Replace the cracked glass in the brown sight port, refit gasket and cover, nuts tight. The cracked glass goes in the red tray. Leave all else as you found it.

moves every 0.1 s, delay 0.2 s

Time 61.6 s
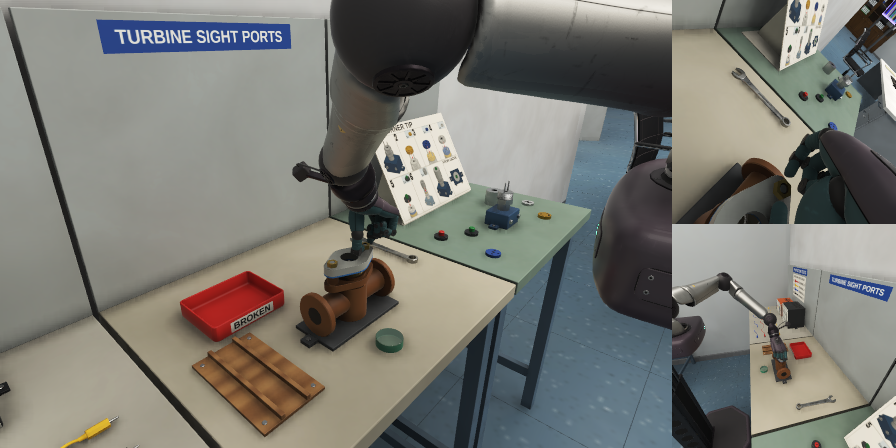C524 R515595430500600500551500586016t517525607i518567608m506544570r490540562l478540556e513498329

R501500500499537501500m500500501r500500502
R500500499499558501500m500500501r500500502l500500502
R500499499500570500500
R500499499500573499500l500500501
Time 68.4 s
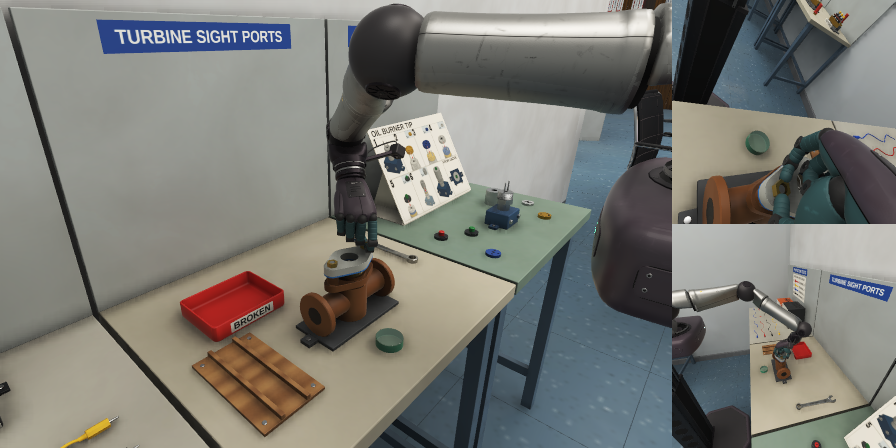C524 R513594429500600500535500406005t517532607i521559609m506545562r490542556l478542551e517507376

R504500500500429500500t501505498i499493497
R504500501500429500500t499500500i500499500
R503500501500442500500t499498500i500502500
R503500501501464500500t500495501i501504500
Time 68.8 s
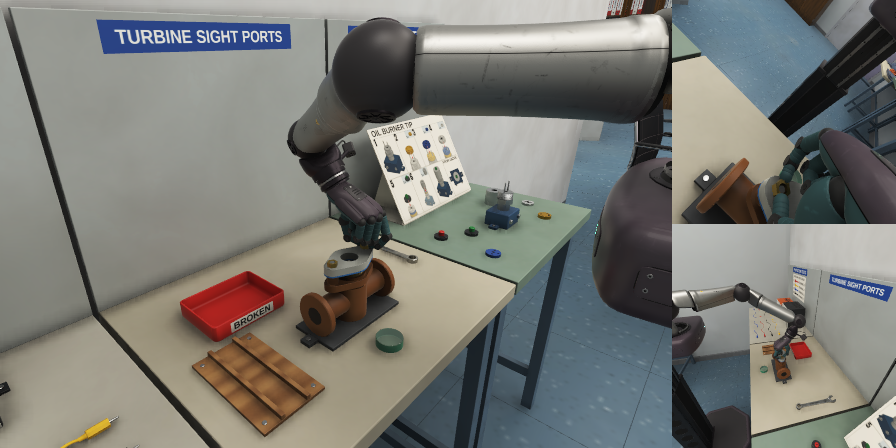C524 R514594429500600500590500456005t518532607i520559609m506545562r490542556l478542551e513509364

R502500501t500492501i500509499m500499503r500499502l500499501
Rt499493501i498507499m500499506r501497503l501497503
R500499500500500500500t500499499i498504499r500499506l500499504
Ri498500499m500500506r500499504l500499503
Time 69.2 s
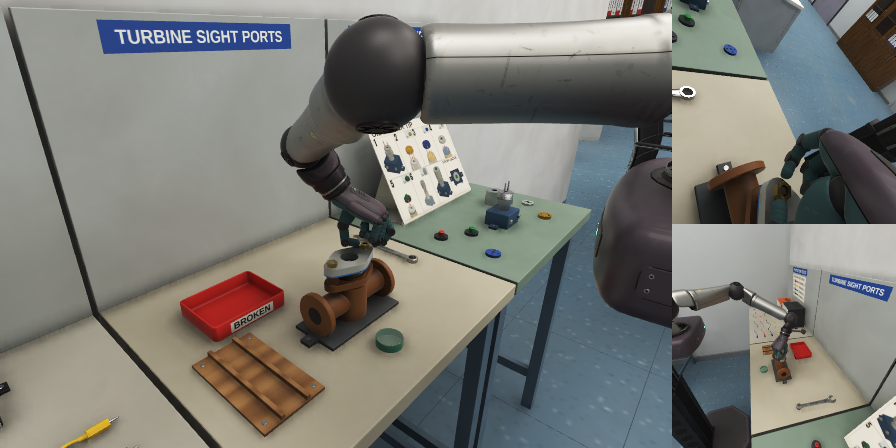C524 R514595429500600500600500497015t517525608i520566609m506544564r490542557l478541551e511509350

Rt500503499m500500506r500500503l501499506
Ri499499500r500500502
Rm500500503r500500502
R502500500500504500500r500500502
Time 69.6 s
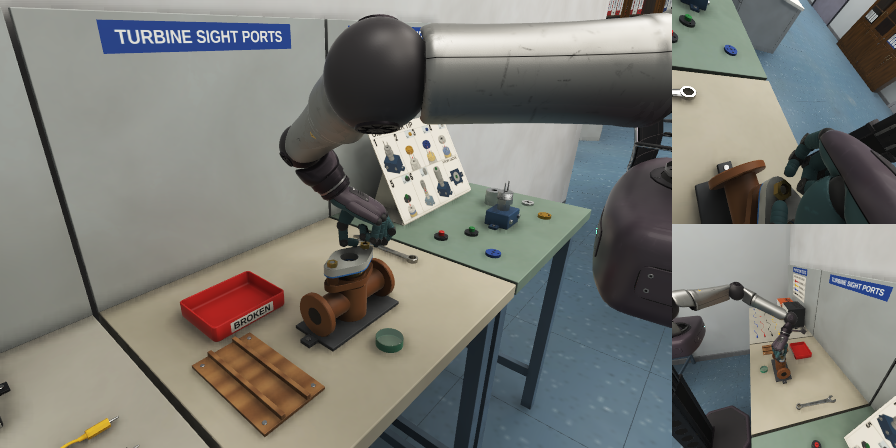C524 R514594429500600500600500496014t517526607i518568608m506544572r490540562l479539557e511509349

R501500500500524500500r500500502
R501500500500547500500r500500502
R500500501500563501500
R500500501500569501500
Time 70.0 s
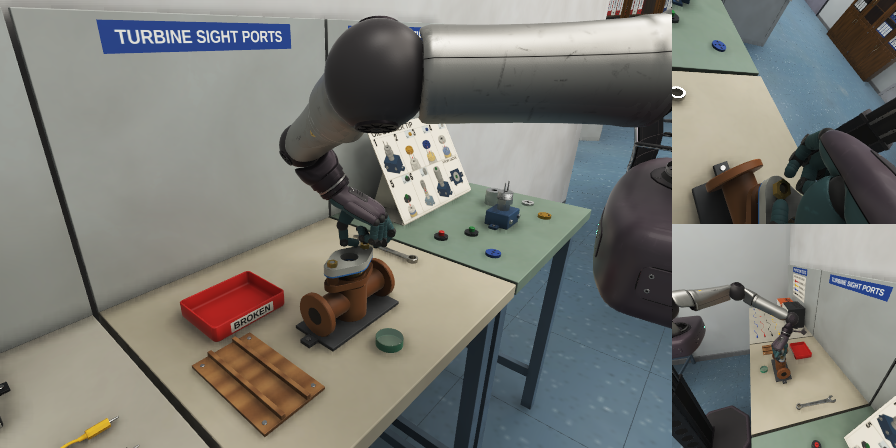C524 R514594429500600500598500481013t517527607i518567608m506544574r490540565l479539559e511509351

R500499501499571501500
R500498501499572500500
R500498501499572501500
R500499501499571501500
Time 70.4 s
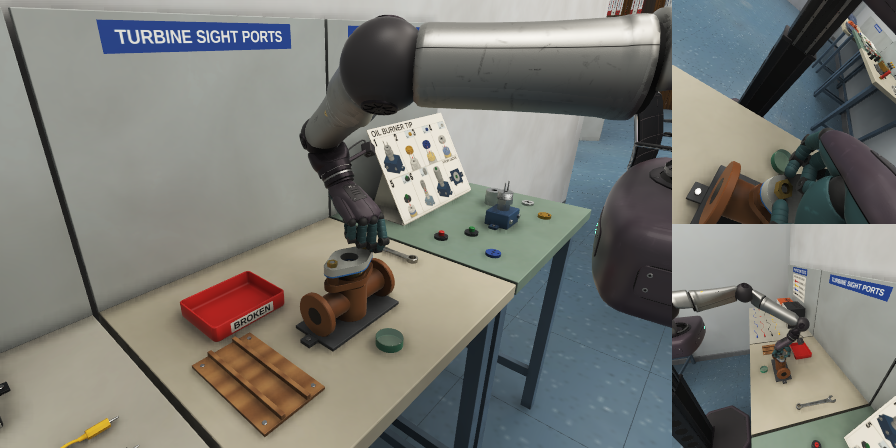C524 R513595429500600501544501410013t517527607i518567608m506544574r490540566l479539559e516507375

R501499502499571501500e508480514
R501499502499571501500
R502499502500571500500
R501498501500571501500
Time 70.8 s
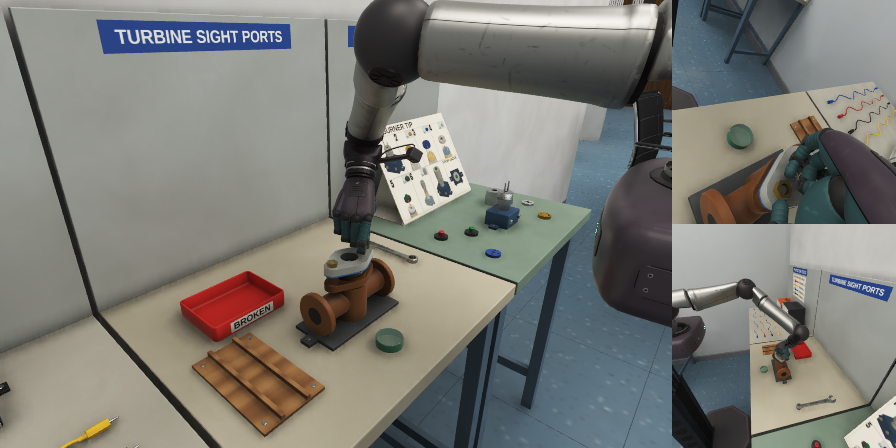C524 R513595430500600500470500405013t517527607i518567608m506544574r490540566l479539559e519502381

R502499501500570500500
R503499501500570500500e496472476
R503499501500570500500
R503499500501570500500
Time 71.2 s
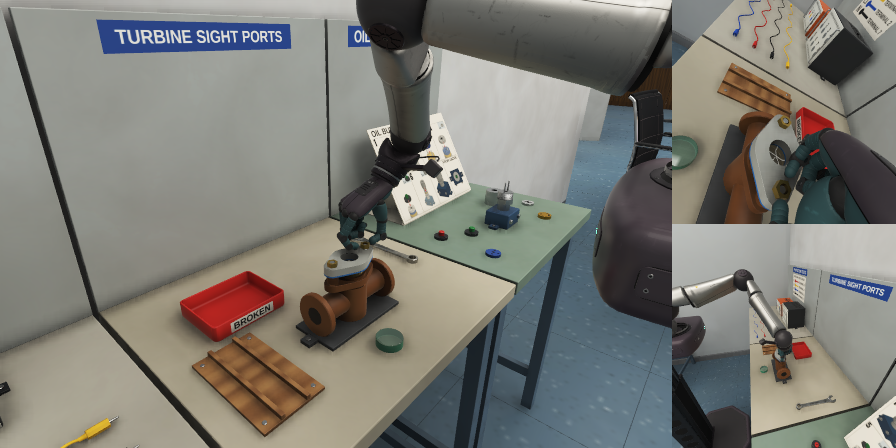C524 R513595431500600500408500461013t517527607i518567608m506544574r490540566l479539559e520492378

R503499499501570500500e495475456
R504499499500570500500
R504499499500570500500e497481450
R503500499501570500500
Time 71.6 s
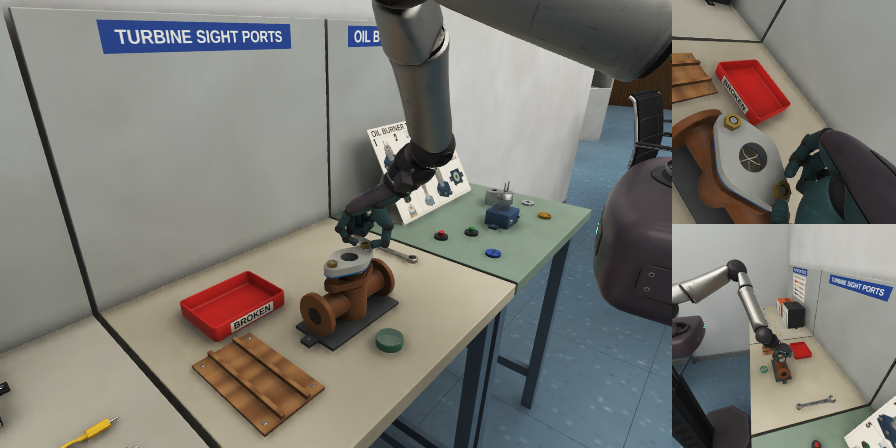C524 R514595431500600499410500544013t517527607i518567608m506544574r490540566l479539559e518482367

R502500498501570499500
R501499498501570499500
R501499498500570499500
R500499497500570499500e500501502
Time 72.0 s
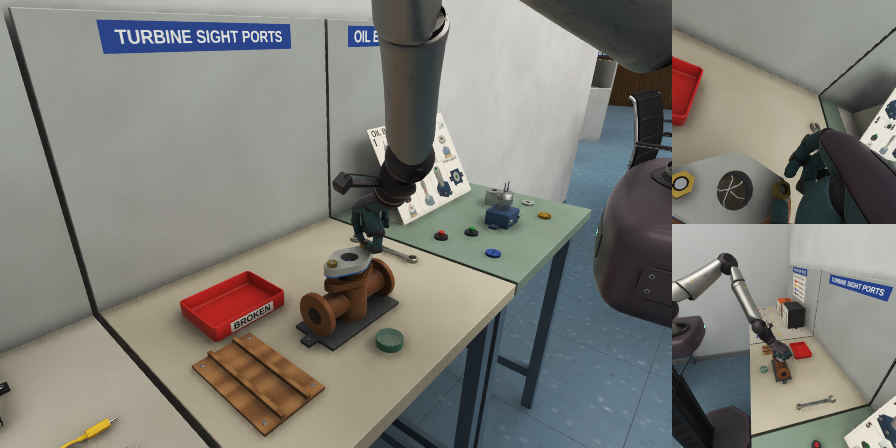C524 R515595431499600500485500599013t517527607i518567608m506544574r490540566l479539559e519473350

R499500497500570499500
R499499498500570499500
R498499499500570500500
R498499498499570500500t500505500i500495500
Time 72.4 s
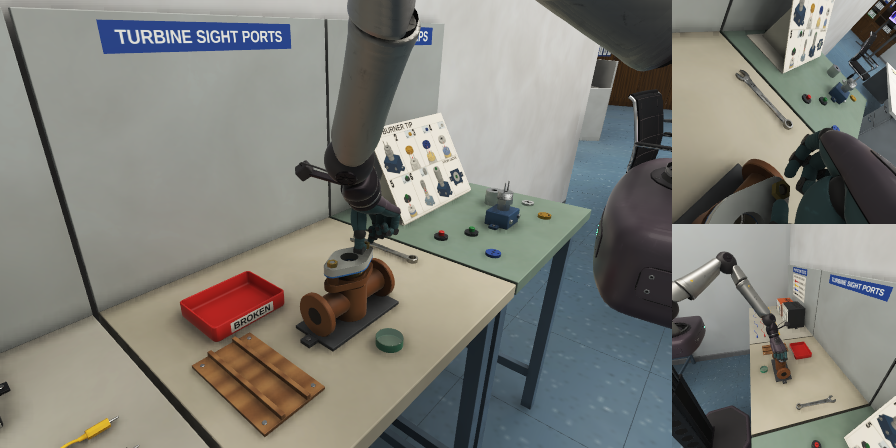C524 R515595430499600500557500582013t517527607i518567608m506544574r490540566l479539559e519474351

R497499499499570500500
R498499500499566500500i501495500
R499499502499546500500t501498500i501495500
R500499503499523500500i501495500
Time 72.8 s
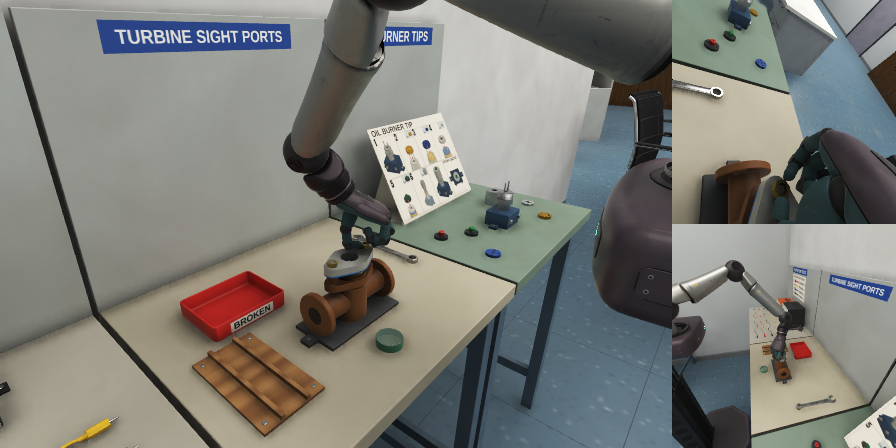C524 R514595428500600501600500501008t516530607i518562608m506544574r490540566l479539559e517485365

Ri500495500
Rt500501499i500498499
Rt501506497i501495496m500500498r500500498l500501499
Rt501510496i502491494m500500497r500500497l500500497
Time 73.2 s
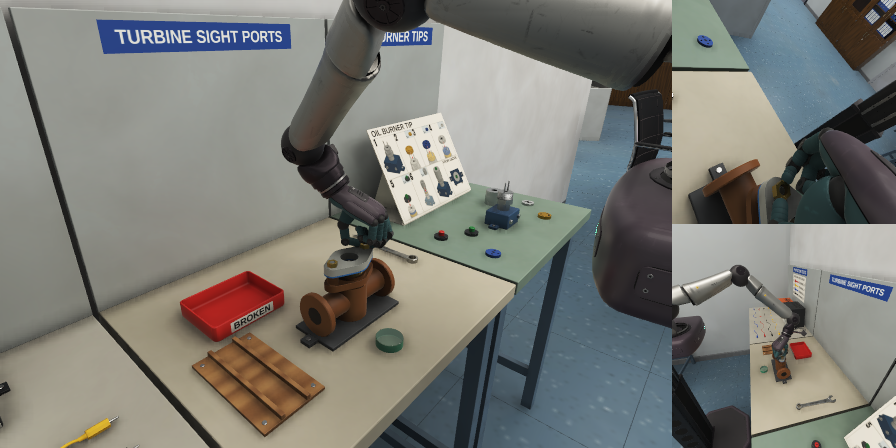C524 R514594429500600500598500480008t517528607i518559609m506544574r490540566l479539559e518487371

R501499501500496500500t501510496i502490494m500500497r500500497l501500497
R502499502500476500500t500510496i502488494m500500497r500500497l501500497
R503500502500453500500m500500497r500500497
R503500502501436500500m500500497r500500497l500500498e497475458
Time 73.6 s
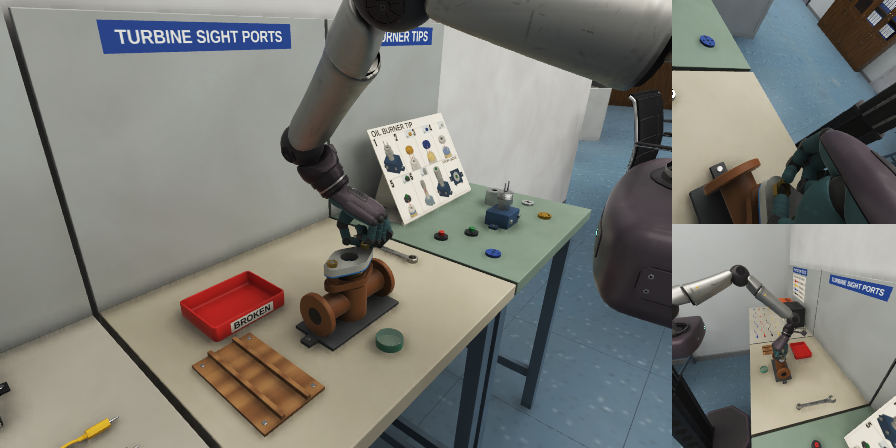C524 R514594429500600500599500488005t518532606i518560609m506544571r490540562l479539556e517487369

R503500502501429500500t501509495m500500497r500500497l500500498
R502500502500428500500
R502500503500428500500i503487492m500500497r500501498l500501498
R501500503500429500500
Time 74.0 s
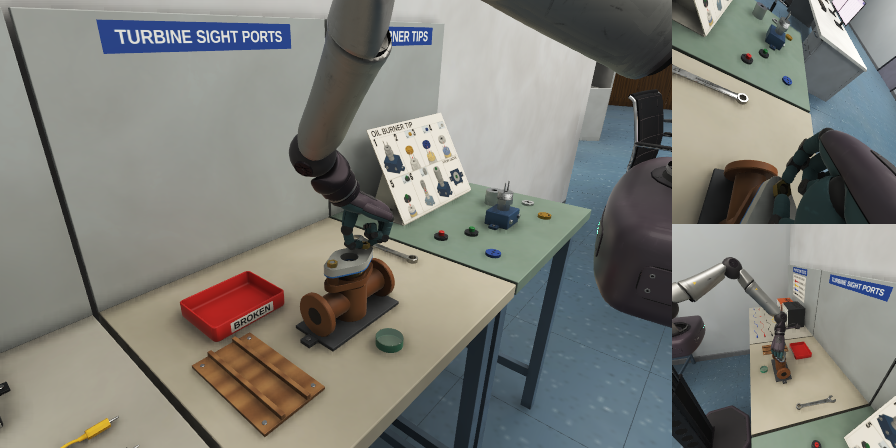C524 R515594429499600500584500554005t517532606i518560609m507544567r490540559l479539554e517480358

R500500503501429500500m500500497r500501498
R499500503501429500500
R499500502500429500500m500501498r499501499l500501499e497510507
R499500502500429500500
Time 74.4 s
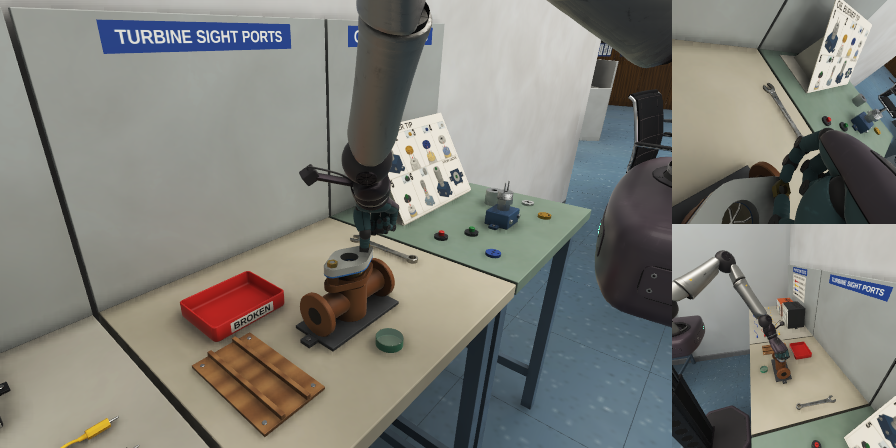C524 R515594430500600500512500599004t517532606i521559609m507544564r490541557l479540552e519473350

R498500501500429501500
R498500501500429501500i499488493r500502499l500501499e498523542
R498500500499429501500
R499500500499429501500e503525547
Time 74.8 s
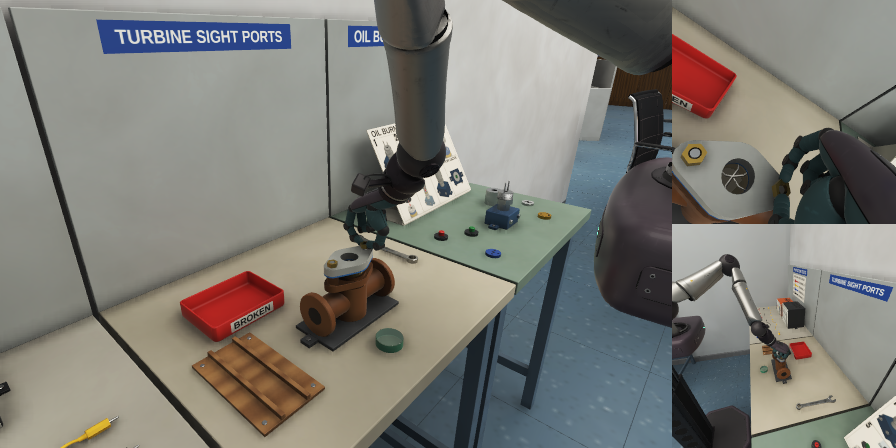C524 R514594431501600500425500566005t517532607i520559609m507545562r490542556l478541551e518478359

R499500500499429501500
R499500500500428501500
R499500499500428501500e504532532
R500500499500429501500
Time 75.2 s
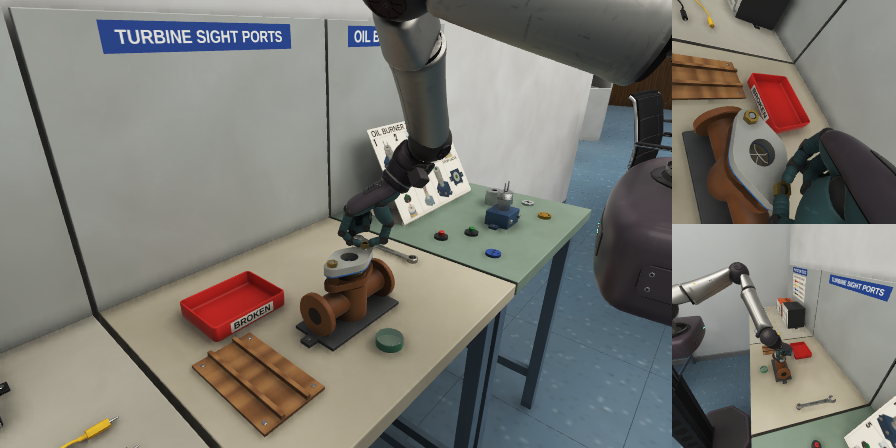C524 R514594431500600500400500496005t518532607i518559609m507545562r490543556l478542551e518485371

R500500498499429500500
R501500498499429500500
R501500498500429500500
R502500498500429500500
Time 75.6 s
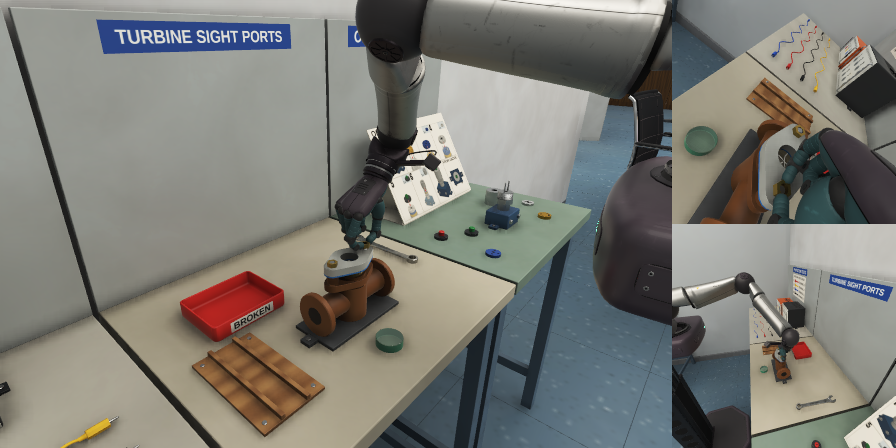C524 R513594430500600500448500415005t518532607i518559609m507545562r490543556l478542551e520497381

R502500498500429500500e492526485
R502500498500429500500
R503500498500429500500
R503500499500429500500
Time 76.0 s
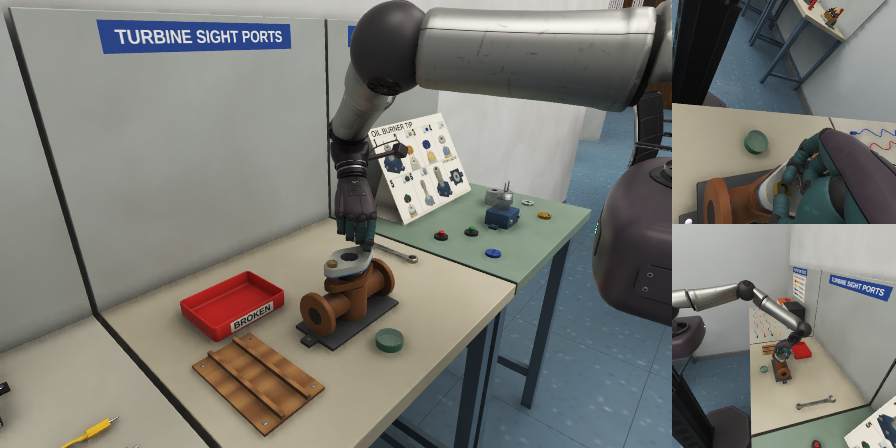C524 R513594429500600500521500402005t518532607i518559609m507545562r490543556l478542551e518504379

R503500499500429500500t501507497i502490495
R503500500500429500500t500502499i500497499
R503500500500433500500t500499500i500501500e490504436
R503500501500453500500t500497500i500503500
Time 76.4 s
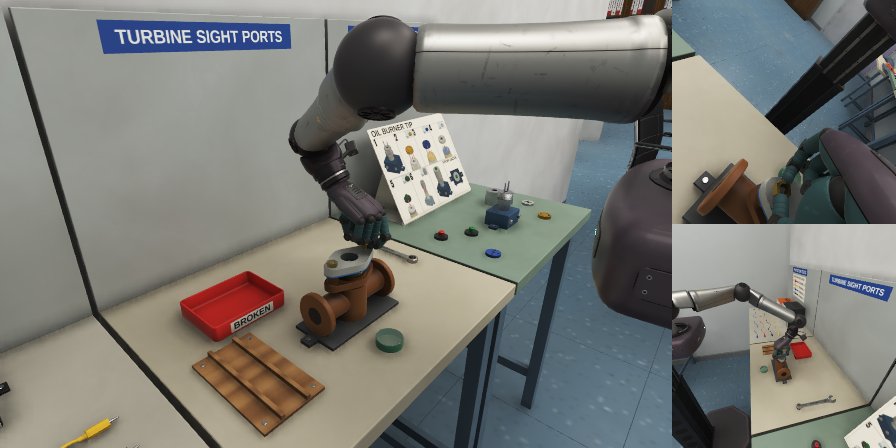C524 R514594429500600500588500452005t518532607i518559609m507545562r490543556l478542551e513509365

R502500501500476500500t499494500i499505499
Rt499492502i499509499m500499505r500498504l500498504
Rt499495500i499506499m500499506r500499503l500499503
R501500500501500500500t500500499i500502499m500500506r500498506l501498505
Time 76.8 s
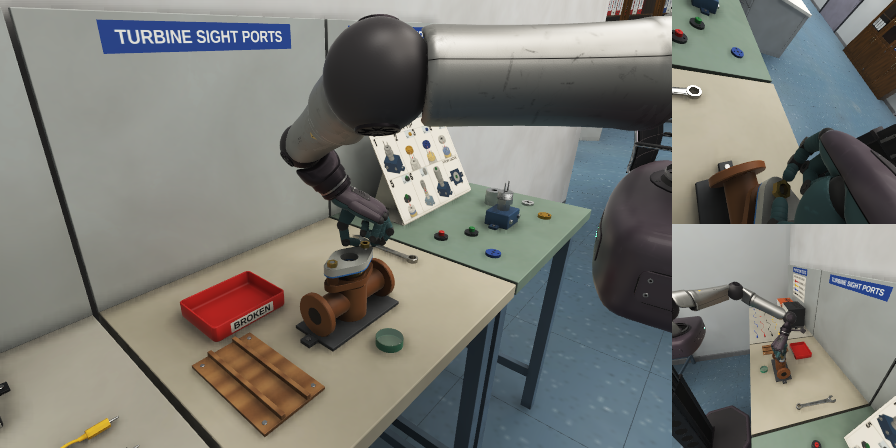C524 R514594429500600499600500503012t518527607i517564609m507545563r490543556l478542551e511509348

R501499499501504500500t500503499m500500506r500499504l501500503
R501500499501524500500i500499500m500500505r500500504l500500503
R500500500500548501500m500500504r500500502l500500502
R500500501500565501500r500500502
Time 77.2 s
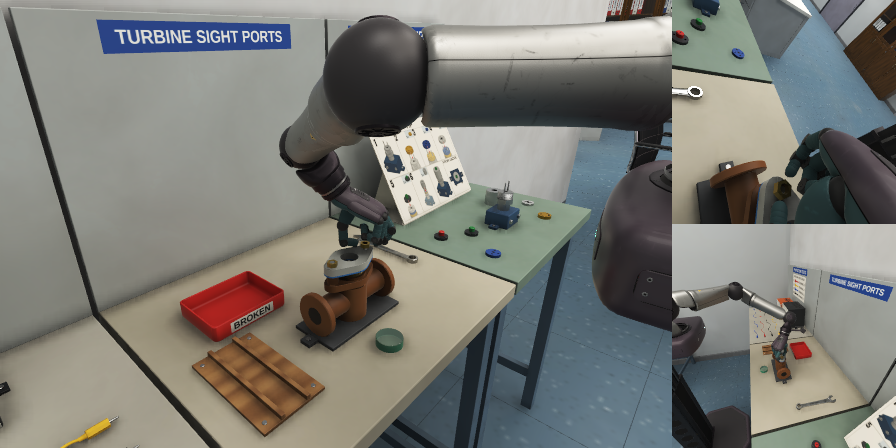C524 R514594429500600500600500495015t517526607i517568608m507544572r490541563l478540556e511510349

R500499501499571501500r500500502l500500501
R500499500499572500500r500500502l501500501
R500498501499572500500
R500499501499572501500r500499501
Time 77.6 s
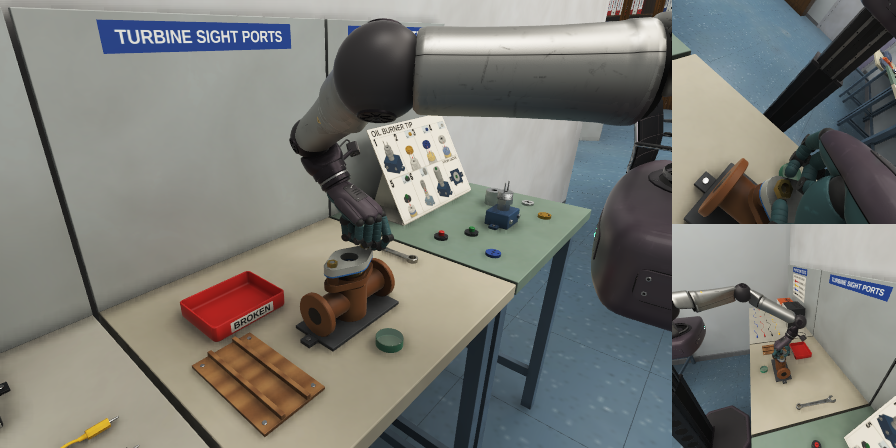C524 R513594429500600501566501425014t517527607i517568608m507544574r490541565l478540558e515509369

R500499502499572501500l500499501
R501499502499573501500
R501499502500573501500
R501499501500573501500e502473498
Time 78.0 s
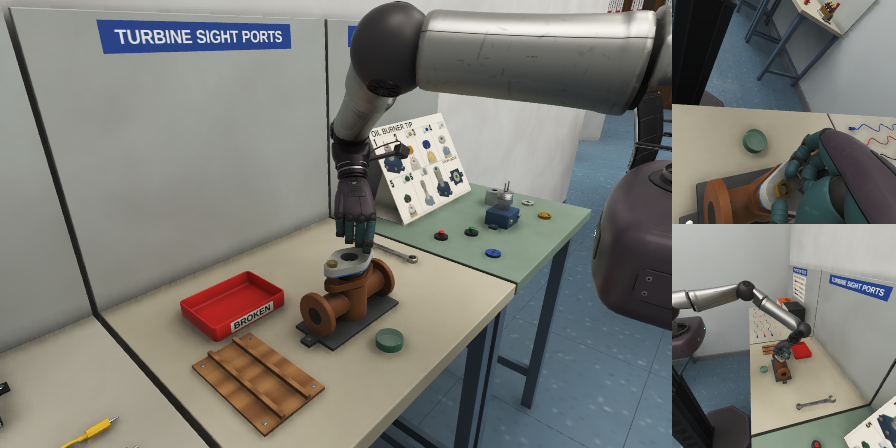C524 R513594430500600501496501400014t517527607i517568608m507544574r490540566l479539559e518504379

R501499501500572501500
R502499501500571501500
R503499501500571501500e497471477
R503499501500571500500
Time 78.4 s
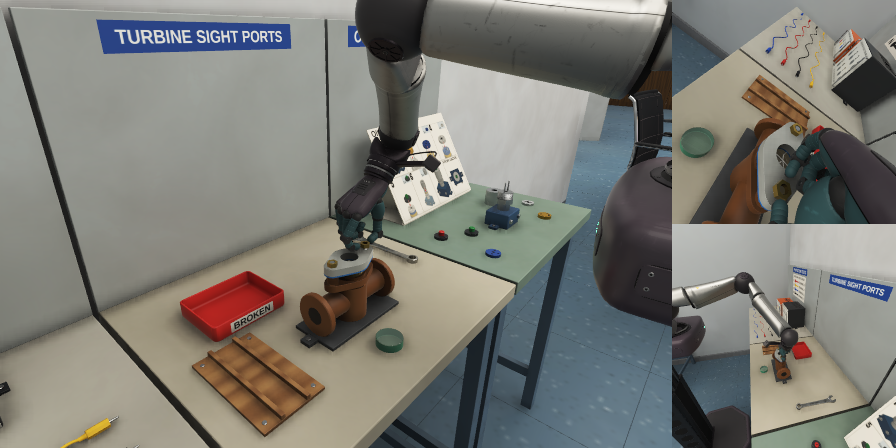C524 R513594430500600500420500440014t517527607i517568608m507544574r490540566l478539559e519495379

R504499500500572500500e494474460
R504499500500571500500e494475455
R504499499501571500500e495477449
R503499499501571500500e498478450
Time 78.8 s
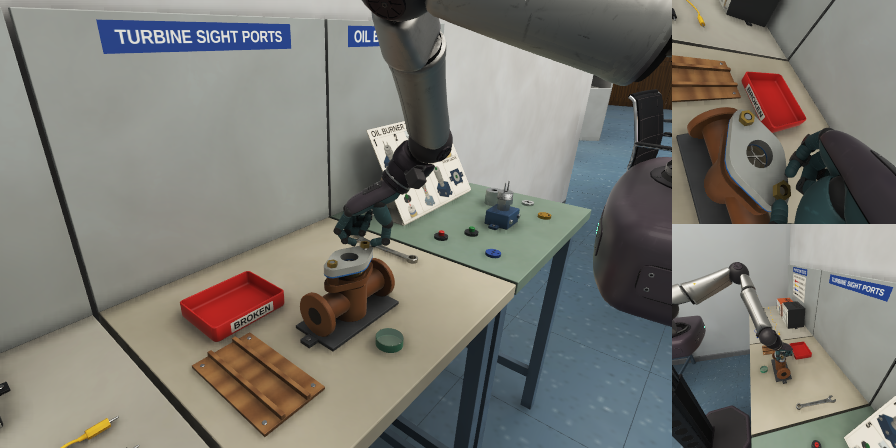C524 R514594431500600499406500533014t517527607i517567608m507544574r490540566l478539559e518483366

R503499498501572500500
R502499498500572500500
R502499498500571499500
R501500497500571499500
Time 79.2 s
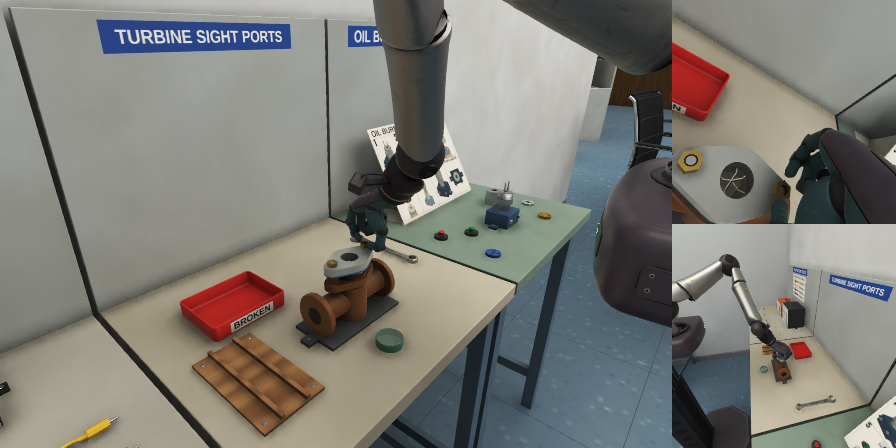C524 R515594431499600500465500594014t517527607i517567608m507544574r490540566l478539559e518474352

R500500497500571499500e499503501
R499500496500571499500
R499499498500571499500
R499499498499571500500
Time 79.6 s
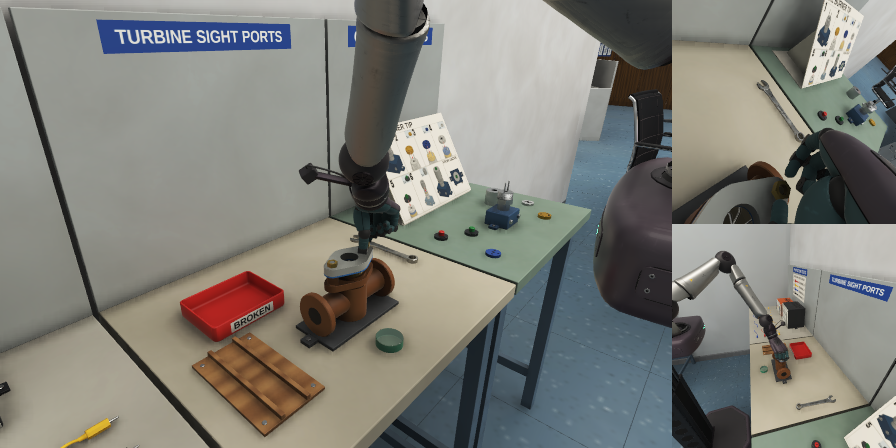C524 R515594430499600500549500587014t517527607i517567608m507544574r490540566l478539559e518474351

R498499498499571500500t500505500i500495500
R497499499499571500500
R497499500499567500500i501495500
R499499502499547500500t501497500i501495500
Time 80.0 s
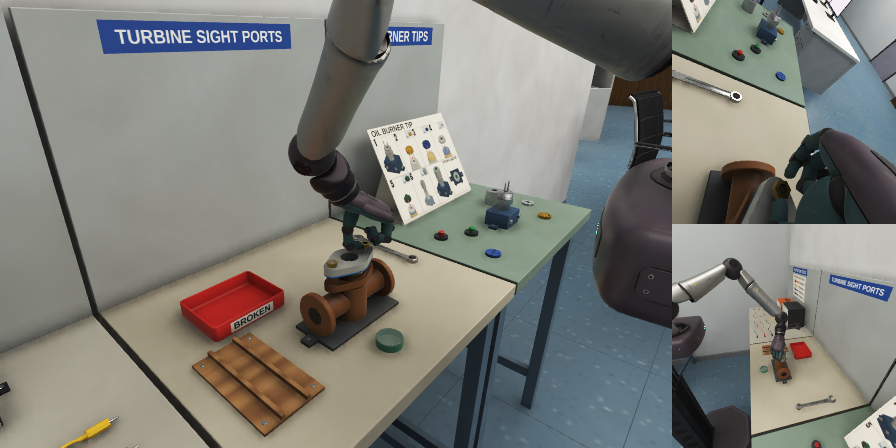C524 R514594429499600501598500518009t517530607i518564608m507544574r490540566l478539559e517483362

R501499502499524500500t501497499i501495500
R501499502i500495500
Ri500495500
R500499501t500504499i501497498m500500499r500500499
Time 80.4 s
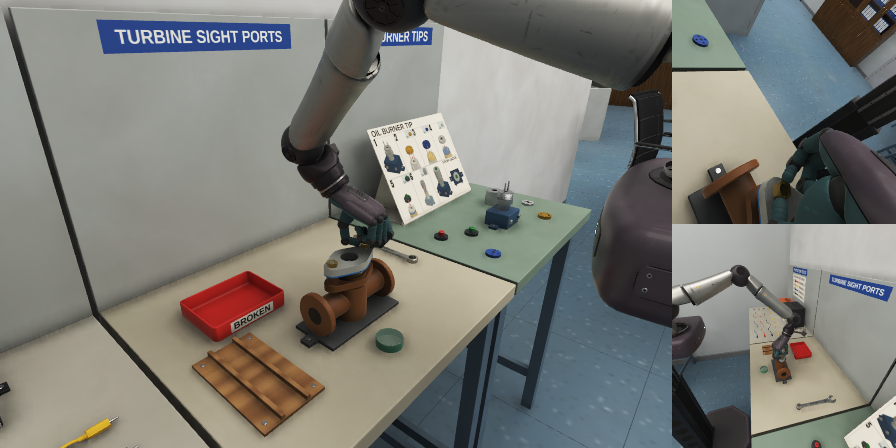C524 R514594429500600500597500477009t518528606i518559608m507544574r490540566l478539559e518487371

Rt500508497i501493495m500500497r500500497l501501498
Rt501511496i502490493
R500499501500496500500m500500497r500500497l501500497
R502499501500477500500t501509496i503487493m500500497r500500497l500500498
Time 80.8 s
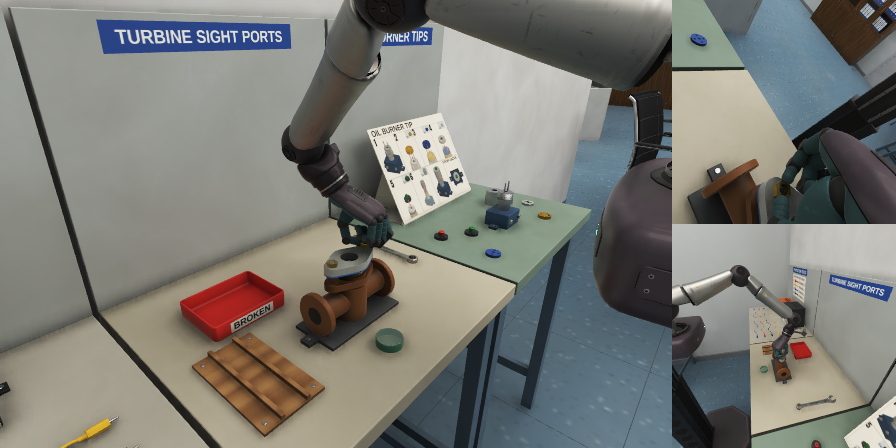C524 R514594429500600500597500476006t518531606i518559608m507544572r490540564l479539558e518488371

R503499501500454500500m500500497r500500497l500500498e496483469
R503499502501438500500m500500497r500500497l500500498
R502499503501432500500m500500497r500500497l501501498
R502500503501431500500
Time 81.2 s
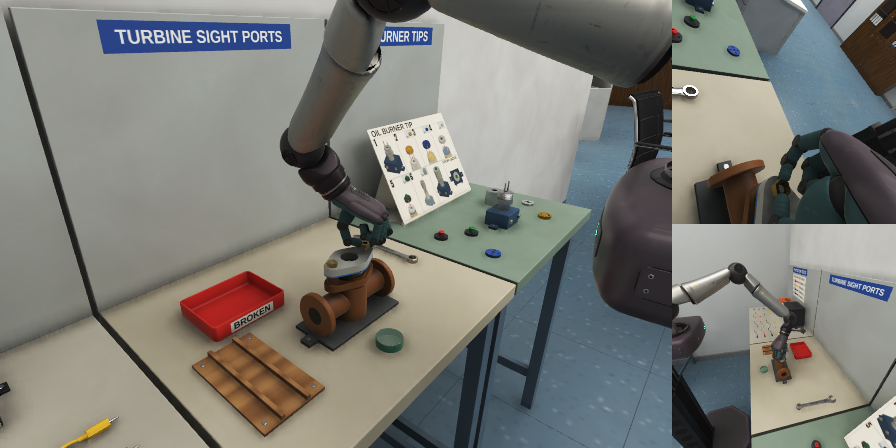C524 R514594429500600500600500509004t517532606i523559609m507544568r490540561l479540555e517485366

R501500503500431499500m500500497r500501498l500501498
R501500503500431499500
R500500504500431500500
R500500503500431500500t503509495i497487492m500501498r500501498l500501498
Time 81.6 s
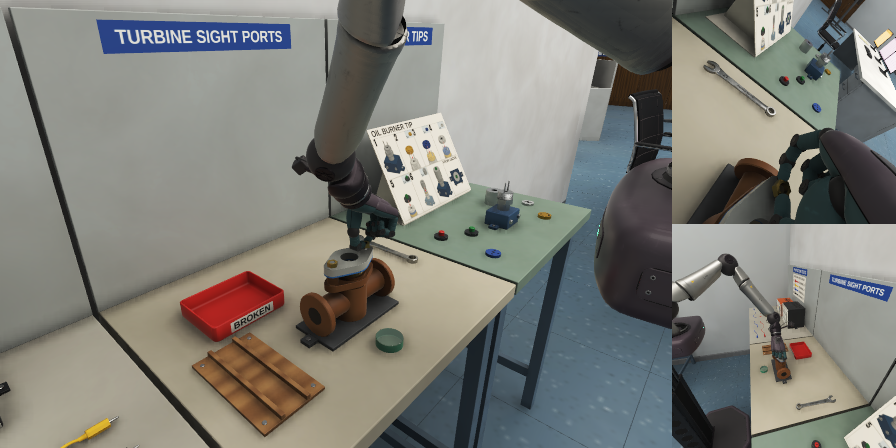C524 R515594429500600500560500580004t517532606i524559609m507544565r490540558l479541553e518476352

R499500503500431500500e498504502
R499500502500432500500
R500500501500432501500i503488493r499502499
R499500501500432501500e495524533
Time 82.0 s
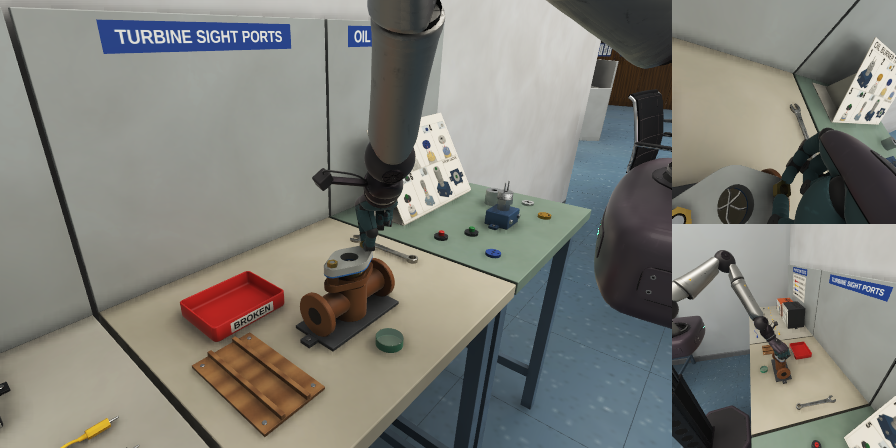C524 R515594430501600500470500596005t518532607i518559609m507545562r491541556l478542551e519474351

R499500501500431501500
R498500500500431501500i500487492e501524546
R499500499499431501500
R499500499499432501500e504527540
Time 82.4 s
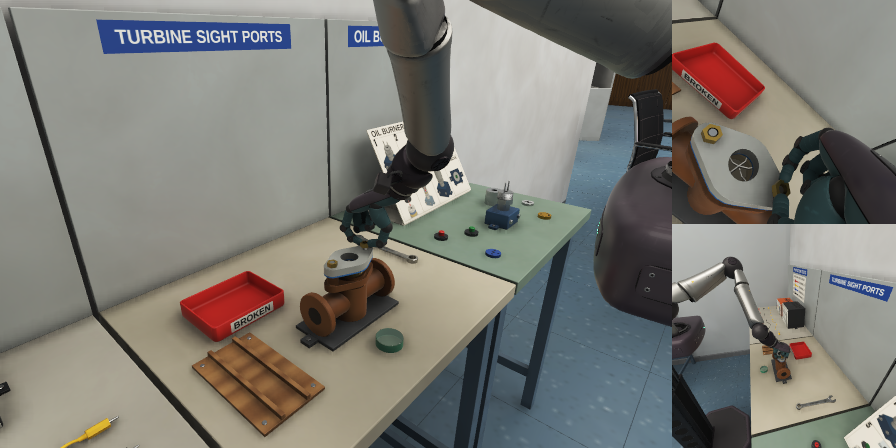C524 R514594431501600501409500542005t518532607i520559609m507545562r490543556l478542551e518481364

R499500499499432500500i503488493
R499500498500432500500
R500500498500431500500
R501500497499432500500i500487492e502530518
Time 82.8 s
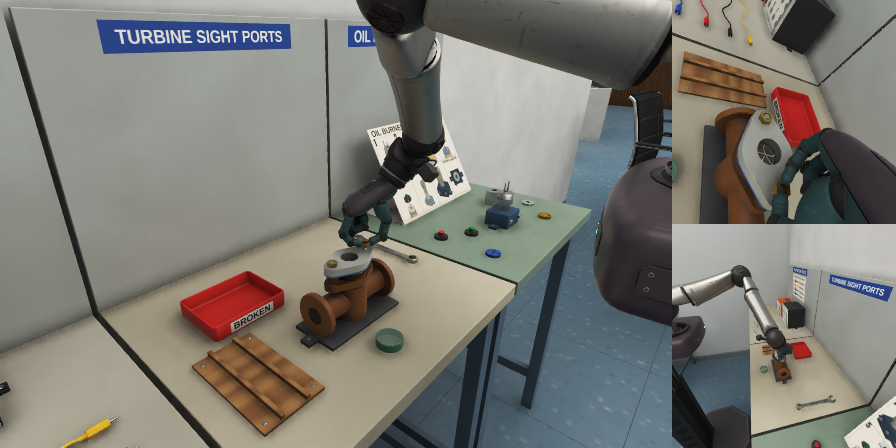C524 R513594431500600501408501461005t518532607i521559609m507545562r490543556l478542551e519490376

R502500497499432500500
R502500498499432500500
R501500498500432500500t502509494i503488493
R502500498500432500500
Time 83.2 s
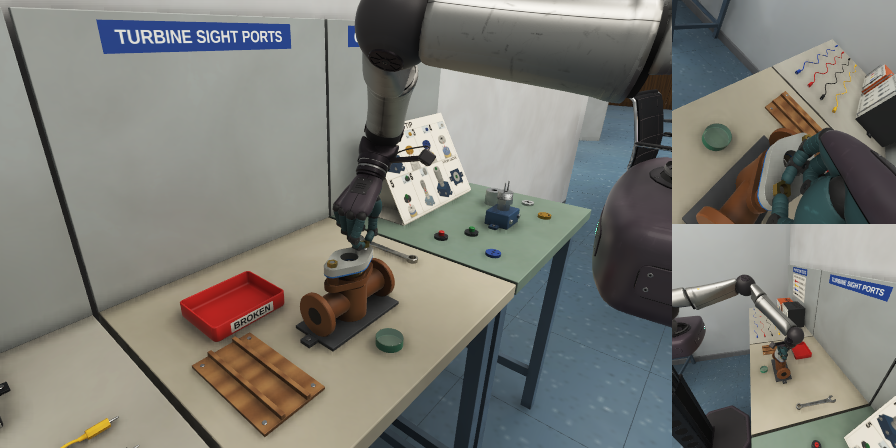C524 R513594430500600500457500410005t519532607i518559609m507545562r490543556l478542551e519497380

R503500498500432500500e489525476
R504500499500432500500
R504500499500432500500i500487492
R504500500500435500500
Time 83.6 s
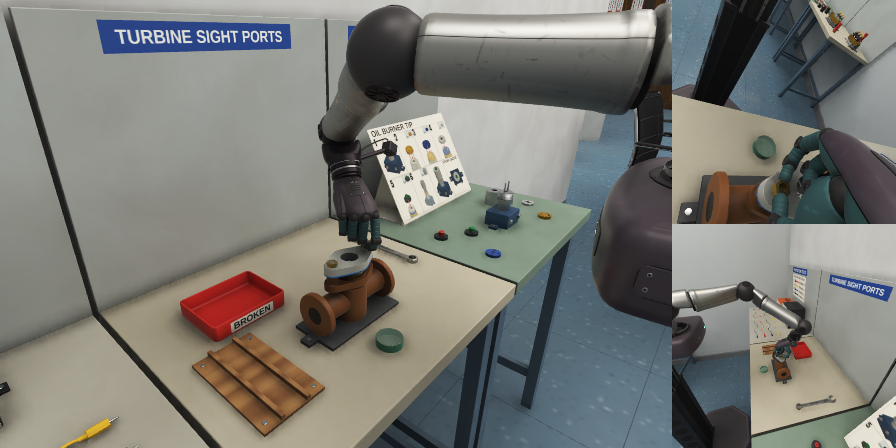C524 R513594429500600500548500412005t519532607i521559609m507545562r490543556l478542551e516507373

R504500500500439500500
R504500501500443500500
R503500501500445500500
R503500502501448500500
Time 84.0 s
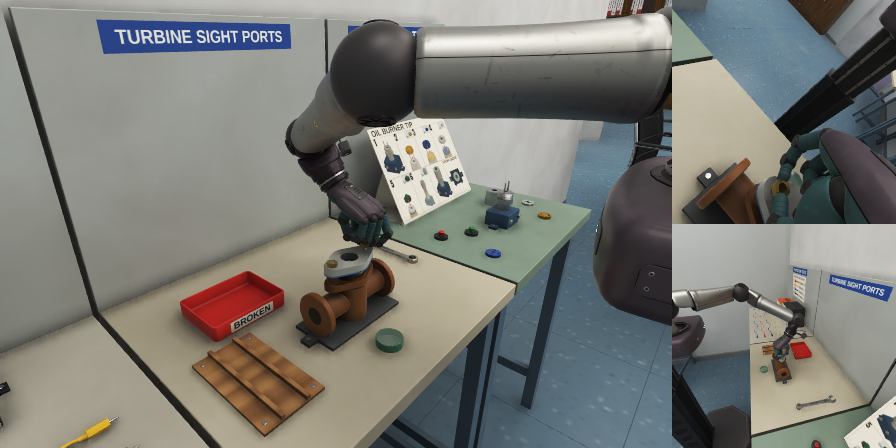C524 R514594429499600500595500469005t519532606i523559609m507545562r490543556l478542551e512510356

R502500502501452500500
R502499502501457500500
R502498501500462499500
R502496501500469500500
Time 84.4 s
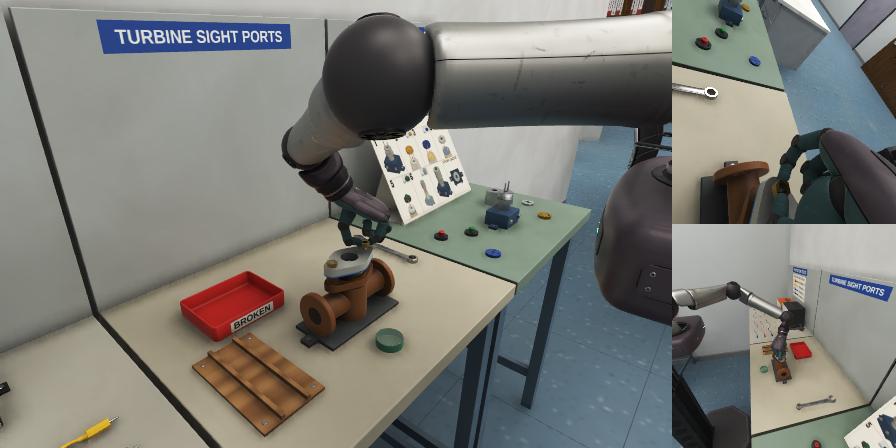C524 R514594429499600500597500522005t518532606i523559609m507545562r490543556l478542551e511509343

R501494501500474500500
R501492501500481500500
R501492500500487500500
Rt503509495
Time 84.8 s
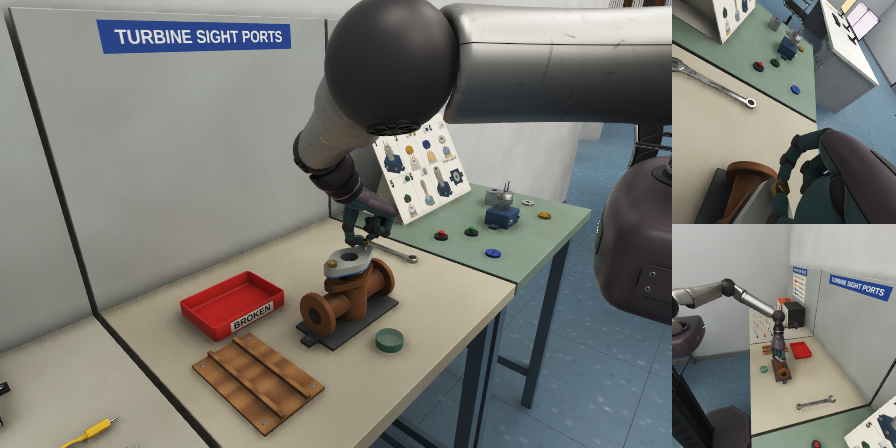C524 R515592430500600500582500557005t519532607i523559609m507545562r490543556l478542551e512506333

hold
R502499500
hold
hold
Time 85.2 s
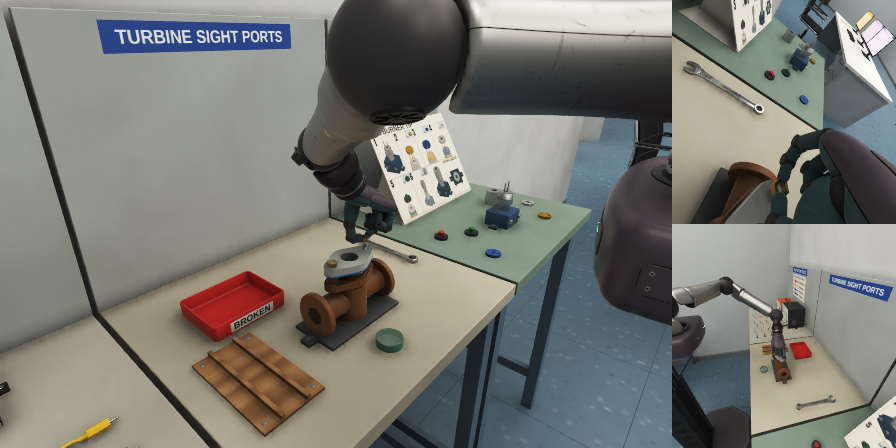C524 R515591430500600500577500564005t520532607i523559609m507545562r490543556l478542551e512504330

R501495500
R502491500500502500500
R504489501500513500500
R507489504500528500500
R513494508500545500500
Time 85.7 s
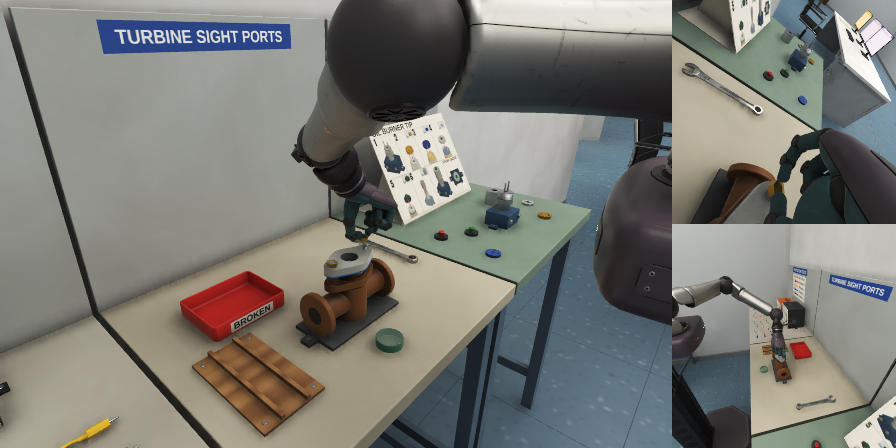C524 R515589429500600500578500562005t521532607i523559609m507545562r490543556l478542551e512503330

R518499512500557500500
R522505514500564500500
R523508514500567501500
R522511513499568501500
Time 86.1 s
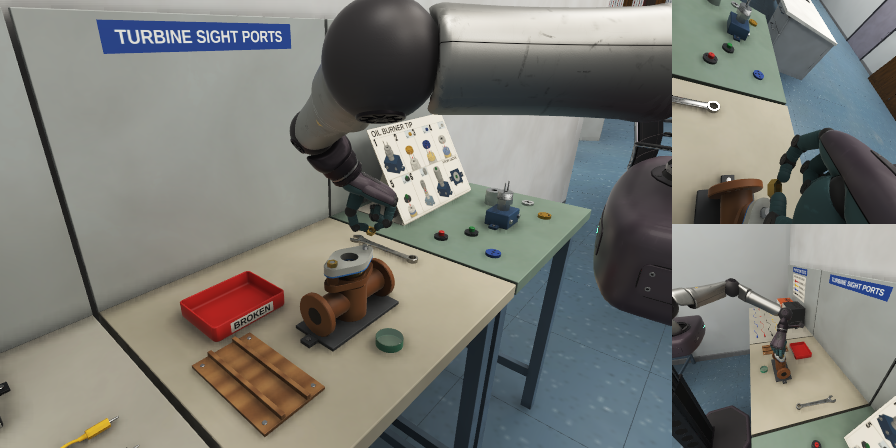C524 R519588433500600501600500503005t521532607i523559609m507545562r490543556l478542551e511506348

R521513512499568501500
R520515511499567501500
R519516511499567501500
R518517510499568501500
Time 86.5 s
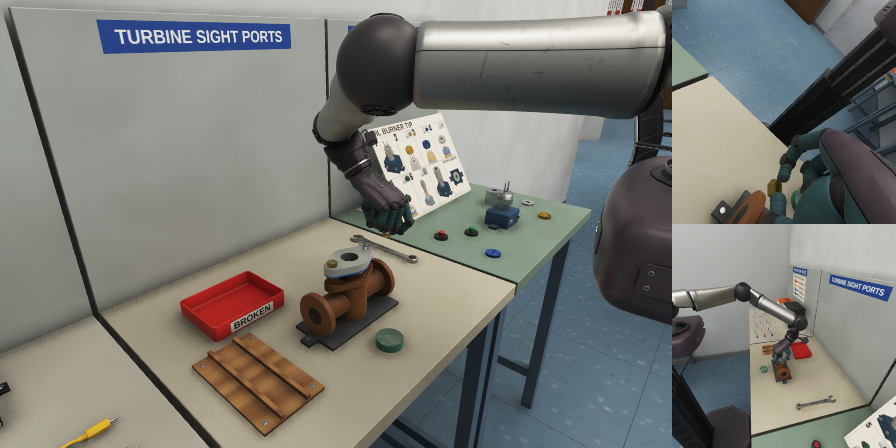C524 R526591437500600501577501436005t521532607i523559609m507545562r490543556l478542551e514508367

R517518510499568501500
R516520509500568501500e522500539
R515521509500567501500
R514522508500567501500
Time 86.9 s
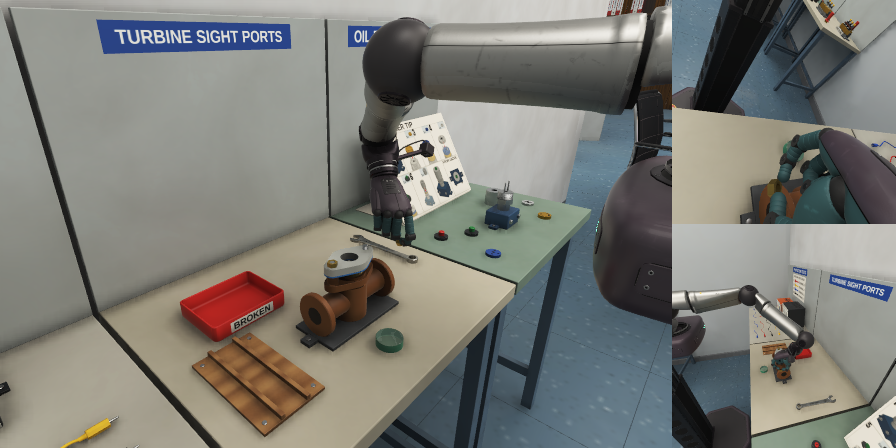C524 R532599441500600500496500400005t521532607i523559609m507545562r490543556l478542551e524508391

R513522507500567501500
R511523506500567501500
R510524505500567500500
R508524504500567500500e500490499
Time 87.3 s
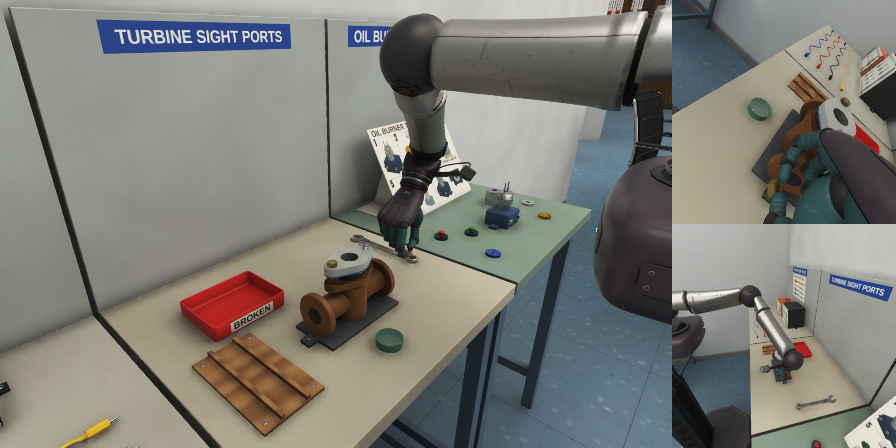C524 R536606443500600500432500427005t521532607i523559609m507545562r490543556l478542551e528506397

R508524503501567500500e497490495
R506525502501567500500e494491491
R505524502501565500500e492493488
R504523500500558500500
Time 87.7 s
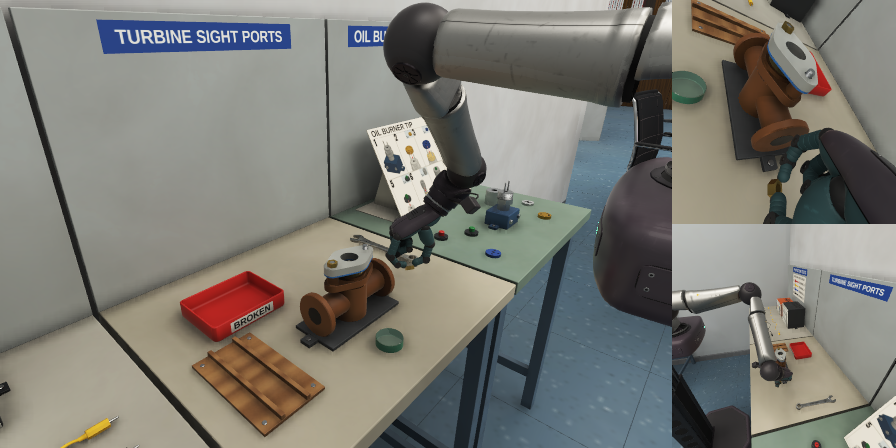C524 R539615446500600500401500510005t521532607i523559609m507545562r490543556l478542551e529502397

R503521499500547500500
R502520499501529499500
R501520499501513499500
R501516499
